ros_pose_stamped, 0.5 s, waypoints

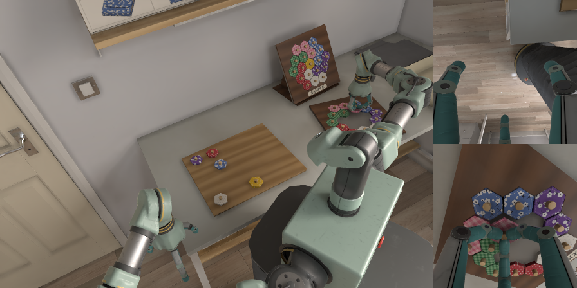R 222 -760 833, 0 0 -100, -73 68 0, 8, tips 0 -13 132, 10 5 132, -10 5 132. L 375 252 959, 0 0 -100, 0 -100 0, 142, tips 0 82 147, 71 -41 147, -71 -41 147. Base. Camera -57 435 1781, 51 -50 -70, -78 -61 -14
right_pose: {position: {x: 0.2216, y: -0.7605, z: 0.8329}, orientation: {x: 0.399, y: -0.917, z: -0.001, w: 0.002}}
right_gripper: {position: 0.0076}
right_thumb: {thumb_x: 0.0000, thumb_y: -0.0130, thumb_z: 0.1320}
right_index: {index_x: 0.0100, index_y: 0.0054, index_z: 0.1321}
right_middle: {middle_x: -0.0099, middle_y: 0.0048, middle_z: 0.1323}
left_pose: {position: {x: 0.3751, y: 0.2516, z: 0.9589}, orientation: {x: 1.000, y: 0.000, z: -0.001, w: 0.000}}
left_gripper: {position: 0.1421}
left_thumb: {thumb_x: 0.0000, thumb_y: 0.0820, thumb_z: 0.1466}
left_index: {index_x: 0.0711, index_y: -0.0410, index_z: 0.1465}
left_middle: {middle_x: -0.0711, middle_y: -0.0410, middle_z: 0.1465}
base: {forward: 0.0000, left: 0.0000, turn_left: 0.000}

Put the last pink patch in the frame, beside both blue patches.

right_pose: {position: {x: 0.2224, y: -0.7622, z: 0.8173}, orientation: {x: 0.399, y: -0.917, z: -0.001, w: 0.002}}
right_gripper: {position: 0.0000}
right_thumb: {thumb_x: 0.0000, thumb_y: -0.0084, thumb_z: 0.1295}
right_index: {index_x: 0.0032, index_y: 0.0016, index_z: 0.1276}
right_middle: {middle_x: -0.0036, middle_y: 0.0003, middle_z: 0.1273}
left_pose: {position: {x: 0.3750, y: 0.2515, z: 0.9590}, orientation: {x: 1.000, y: 0.000, z: 0.000, w: 0.001}}
base: {forward: -0.0001, left: -0.0001, turn_left: 0.000}
